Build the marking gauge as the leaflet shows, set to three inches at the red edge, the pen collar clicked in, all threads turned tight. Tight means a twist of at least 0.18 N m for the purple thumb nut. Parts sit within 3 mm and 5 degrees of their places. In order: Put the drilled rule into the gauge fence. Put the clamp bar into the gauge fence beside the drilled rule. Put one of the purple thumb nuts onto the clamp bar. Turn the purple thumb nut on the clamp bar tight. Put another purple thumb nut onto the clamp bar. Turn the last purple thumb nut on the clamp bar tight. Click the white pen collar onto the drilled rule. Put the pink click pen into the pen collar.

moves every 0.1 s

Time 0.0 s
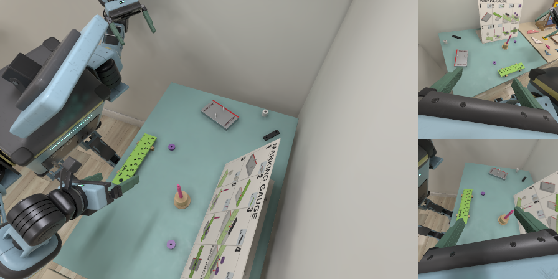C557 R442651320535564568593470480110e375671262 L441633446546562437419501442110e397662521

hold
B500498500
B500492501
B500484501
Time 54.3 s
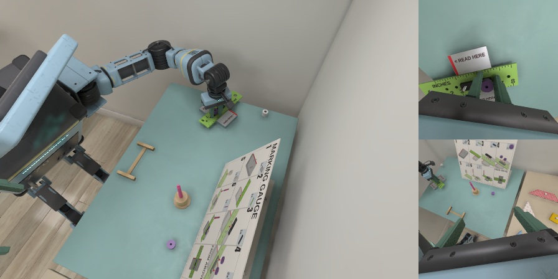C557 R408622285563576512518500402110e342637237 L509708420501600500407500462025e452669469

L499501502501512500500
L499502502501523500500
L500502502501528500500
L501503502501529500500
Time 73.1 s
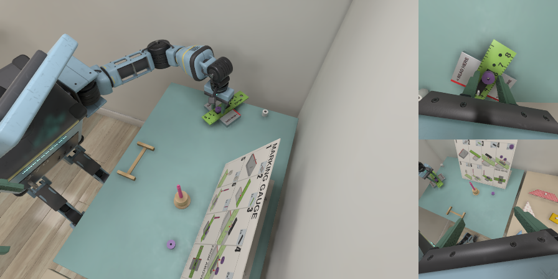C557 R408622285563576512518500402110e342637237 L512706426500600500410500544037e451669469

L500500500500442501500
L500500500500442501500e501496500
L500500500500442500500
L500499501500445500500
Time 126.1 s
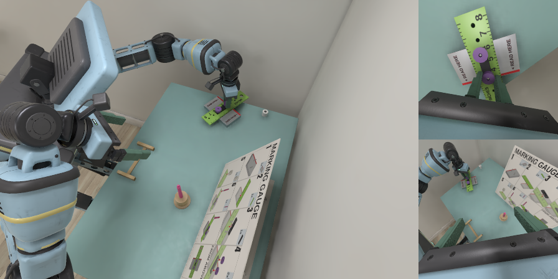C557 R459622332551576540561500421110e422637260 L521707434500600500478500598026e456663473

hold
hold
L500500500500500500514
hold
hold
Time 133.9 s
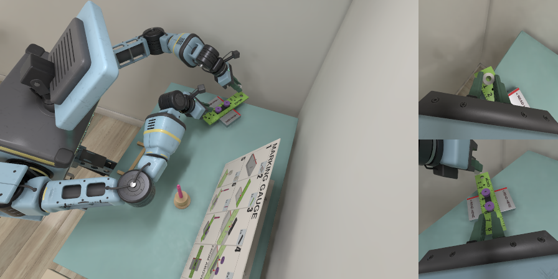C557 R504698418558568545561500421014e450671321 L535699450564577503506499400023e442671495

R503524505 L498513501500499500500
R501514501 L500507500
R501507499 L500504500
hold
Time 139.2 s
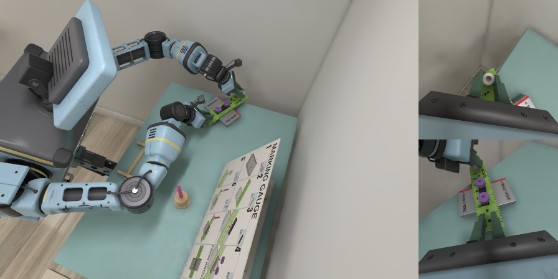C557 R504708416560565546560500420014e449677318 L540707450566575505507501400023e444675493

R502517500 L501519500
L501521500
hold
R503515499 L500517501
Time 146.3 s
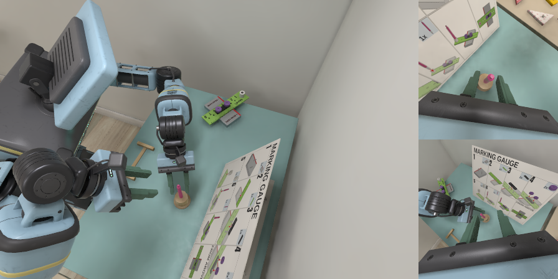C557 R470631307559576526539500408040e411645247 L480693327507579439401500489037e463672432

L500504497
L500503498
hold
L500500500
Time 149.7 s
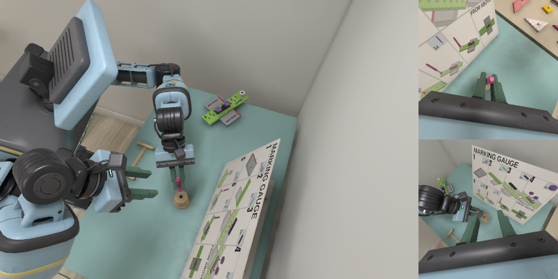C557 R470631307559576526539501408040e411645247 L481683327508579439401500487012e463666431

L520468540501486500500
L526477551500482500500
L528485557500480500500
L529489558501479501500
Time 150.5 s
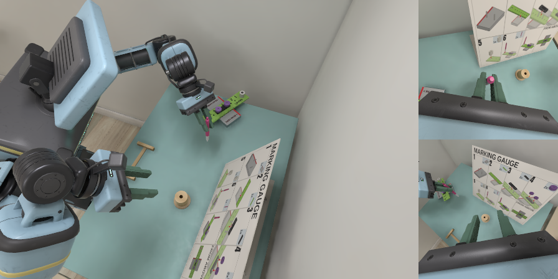C557 R470631307559576526539501408040e411645247 L505669376541579455426500432012e459659464

L529497560500479500500e488494532
L529498560500479500500
L529499561500478500500
L528501561500478500500
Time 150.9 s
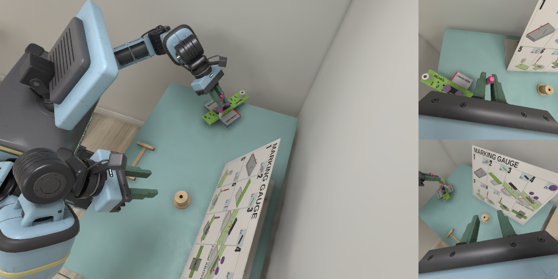C557 R470631307559576526539500408040e412645247 L517668403553579470451500413012e454658477

L528503561500478500500
L528505561500479500500
L528506560500479500500
L528508560500479500500
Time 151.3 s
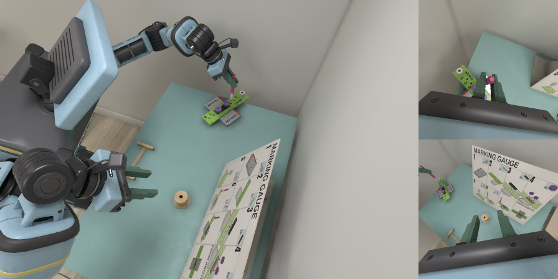C557 R470631307559576526539500408040e412645247 L529670429559580488481499402012e450659485

L525511556500480500500
L522515550500482500500
L517518537500487499500
L511520523501492499500e496506506
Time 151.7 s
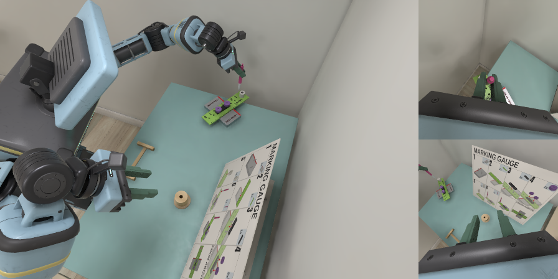C557 R470631307559576526539500408040e412645247 L538677449561579502504499400012e447662489

L505516511501496499500e498503504
L501509503
L500503500
L500500500
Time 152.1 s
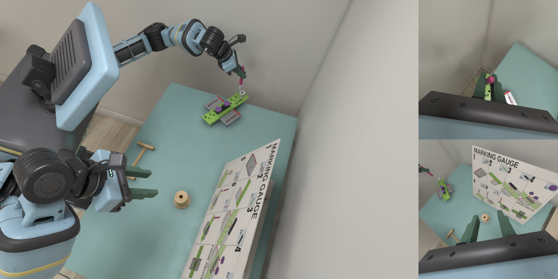C557 R470631307559576526539501408040e412646248 L539681450561579504507500400012e446663490

hold
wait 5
L499504502500499500500
L497509503
L497512503
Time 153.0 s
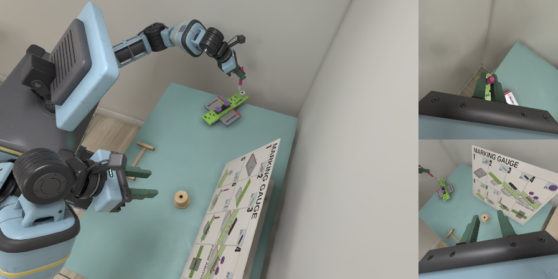C557 R470631307559576526539501408040e412646248 L538682451561579505507500400012e446664491

L499512501
L500514500
L500516500
L500516500
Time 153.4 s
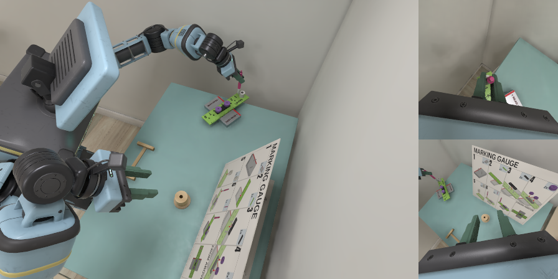C557 R470631307559576526539501408040e412646248 L538688451561579505507500400012e445667492

L500514500
L500513500
L500512499
L499509499499500502500
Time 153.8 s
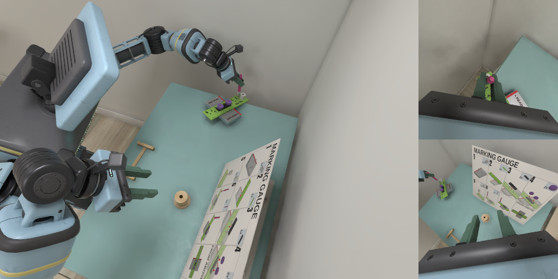C557 R470631307559576526539500408040e412646248 L538693452562578505507501400012e444669493

L499506498
hold
hold
L499494499499500501500
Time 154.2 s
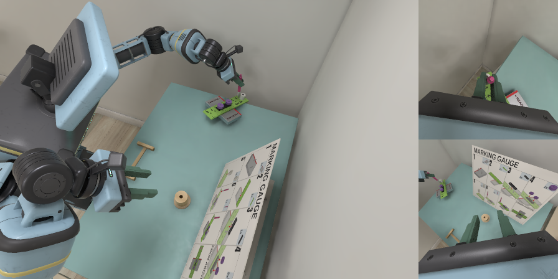C557 R470631307559576526539500408040e412646248 L538693452562578505508500400012e444669493

L500482500500500500500
L500474500
L500476500
L495482500500500500500
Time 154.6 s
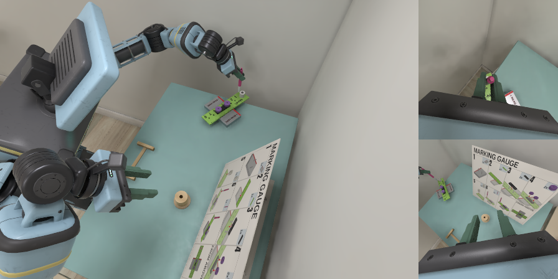C557 R470631307559576526539500408040e412646248 L538683452562578505508500400012e445665492

L491489499500500502500
L493494499
L497498499
hold
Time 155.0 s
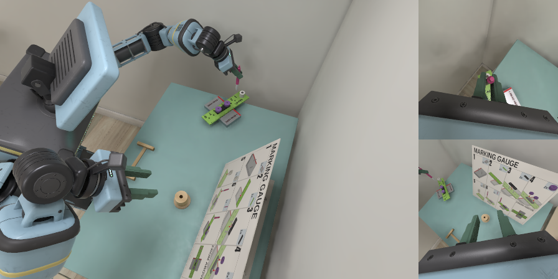C557 R470631307559576526539500408040e412646248 L535681451561579505508500400012e445664492

hold
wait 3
L511501498
L520503496500501500500
L518507496
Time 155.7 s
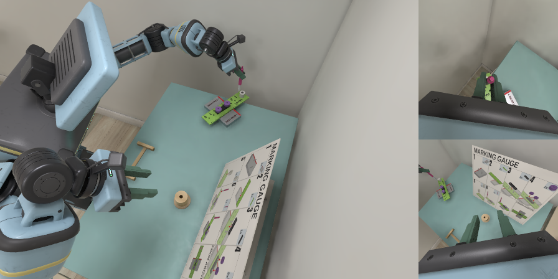C557 R470631307559576526539500408040e412646248 L539682451561579504507500400012e447664489

L510511499500500500500
L504513500
L501515500e498504502
L500515500e499503502
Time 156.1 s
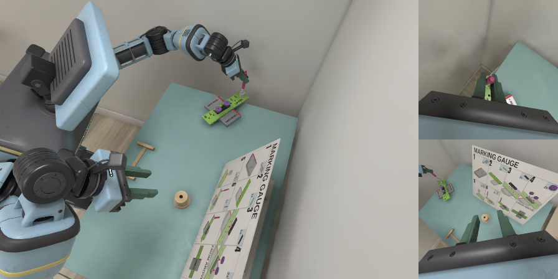C557 R470631307559576526539500408040e412645248 L542687450561579505507500400012e448666488

L500514500e499503502
L500512500
L501508500
L500506500
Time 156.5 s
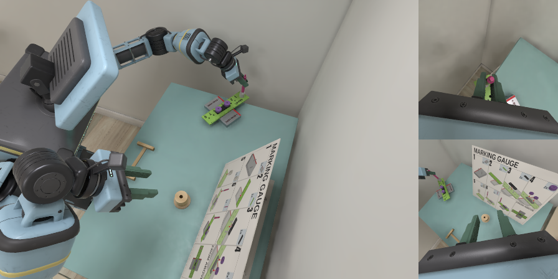C557 R470631307559576526539500408040e412645247 L542692450561579505507500400012e447667489

L500504500
hold
hold
hold
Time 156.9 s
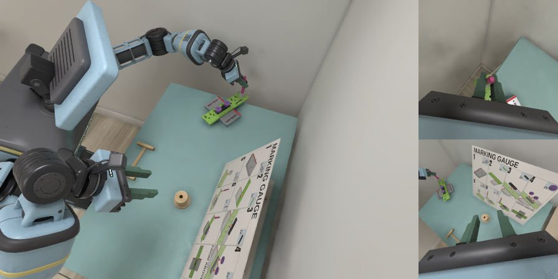C557 R470631307559576526539500408040e412645247 L542694450561579505507500400012e447668489

L500500500500500500522
hold
hold
hold
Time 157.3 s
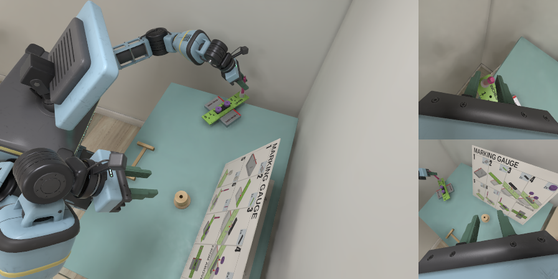C557 R470631307559576526539500408040e412645247 L542694450561579505507500400034e447668489

L499498500
L497496500
L491488499
L482477499
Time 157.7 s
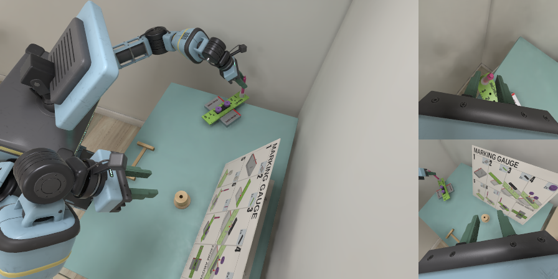C557 R470631307559576526539500408040e412645247 L540691450561579505507500400034e446667490

L472467499500500500526
L463462498
L457465498
L455474497
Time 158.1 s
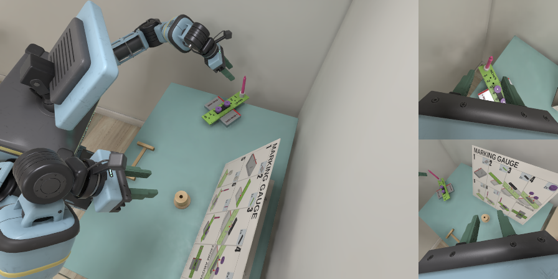C557 R470631307559576526539501408040e412645247 L523675449561579504507500400060e441662496

L460484498
L468492498
L479497499
L490499499
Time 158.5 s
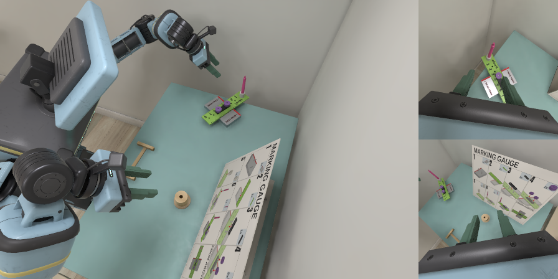C557 R470631307559576526539501408040e412645247 L511671448561579504507500400060e436661501

L497500499
L499500500
hold
hold
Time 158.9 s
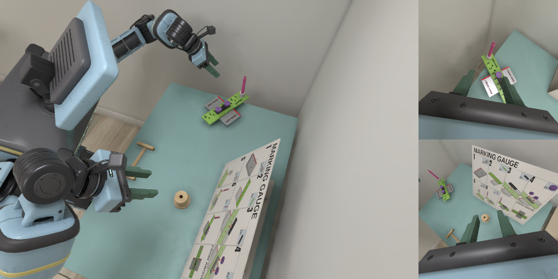C557 R470631307559576526539500408040e412645247 L511671448561579504507500400060e436661501

hold
hold
hold
hold
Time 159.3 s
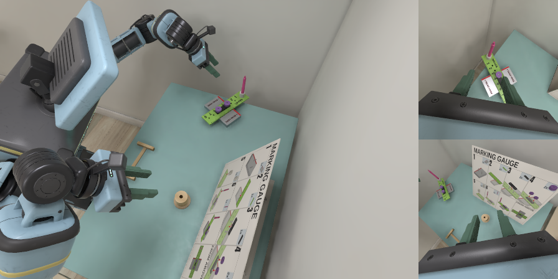C557 R470631307559576526539500408040e412645247 L511671448561579504507500400060e436661501

done
